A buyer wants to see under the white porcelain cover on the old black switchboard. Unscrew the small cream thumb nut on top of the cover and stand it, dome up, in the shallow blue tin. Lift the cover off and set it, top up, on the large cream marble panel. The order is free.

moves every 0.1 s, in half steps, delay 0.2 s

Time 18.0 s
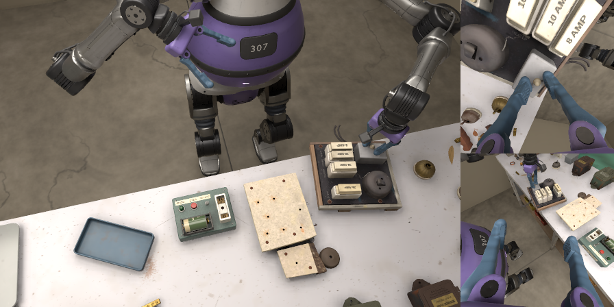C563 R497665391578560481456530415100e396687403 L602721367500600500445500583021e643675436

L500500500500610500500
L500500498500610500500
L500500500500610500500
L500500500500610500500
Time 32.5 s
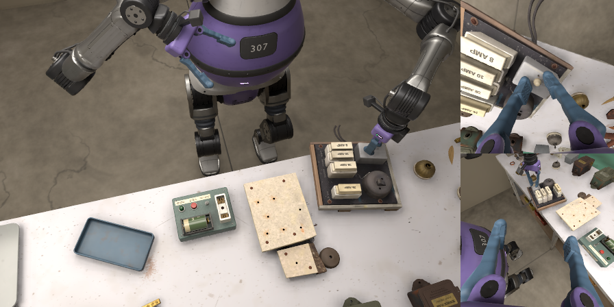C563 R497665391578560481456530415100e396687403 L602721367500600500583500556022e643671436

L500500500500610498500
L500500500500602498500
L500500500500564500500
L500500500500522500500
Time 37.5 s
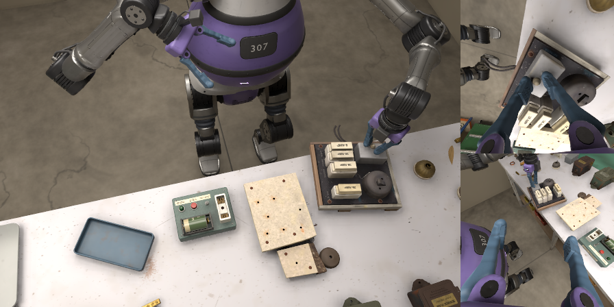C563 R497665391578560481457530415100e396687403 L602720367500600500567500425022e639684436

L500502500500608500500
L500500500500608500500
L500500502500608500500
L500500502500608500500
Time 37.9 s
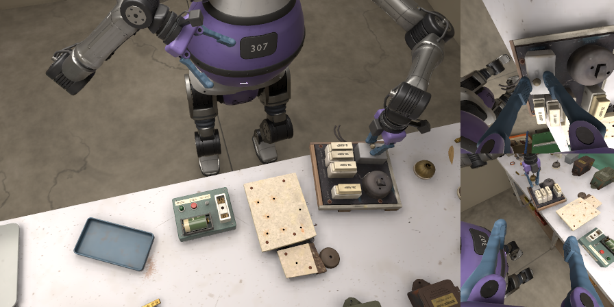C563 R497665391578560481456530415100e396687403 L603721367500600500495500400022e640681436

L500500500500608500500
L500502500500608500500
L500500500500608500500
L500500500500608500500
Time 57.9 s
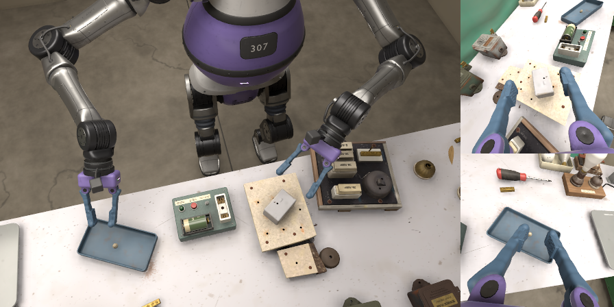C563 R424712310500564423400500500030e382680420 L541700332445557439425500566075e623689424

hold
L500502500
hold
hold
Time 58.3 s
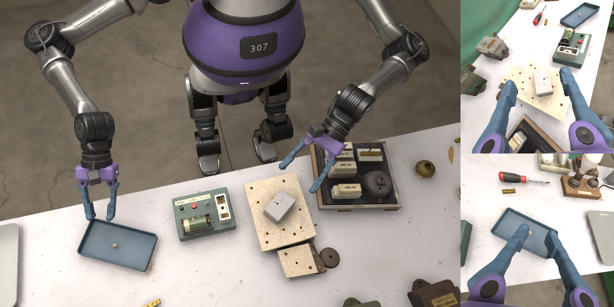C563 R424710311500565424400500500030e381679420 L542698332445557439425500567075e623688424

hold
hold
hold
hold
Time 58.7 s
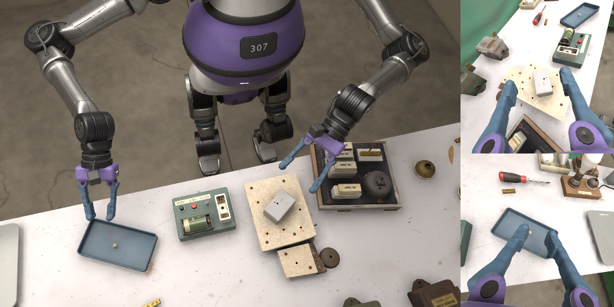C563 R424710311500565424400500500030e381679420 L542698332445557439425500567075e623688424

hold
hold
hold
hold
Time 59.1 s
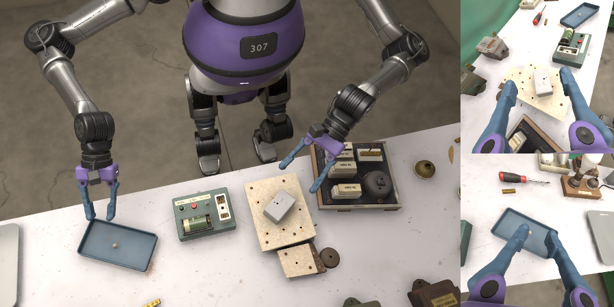C563 R424710311500564424400500500030e381679420 L542698332445557439425500567075e623688424

done
